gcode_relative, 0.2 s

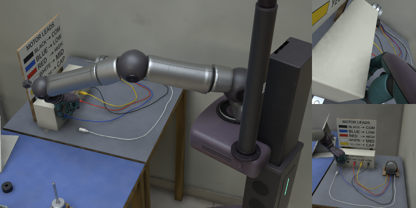R 651 257 60, 4 1 -100, 19 -98 0, 22, tips 15 28 124, 23 65 125, 6 65 126, -10 41 64, -22 40 58. Base. Camera -471 1088 1157, 50 -61 -62, -78 -62 -1

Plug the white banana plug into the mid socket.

G91 G1 X-15.2 Y-1.4 Z13.0 A-0.1 B0.1 C0.5 S21.8
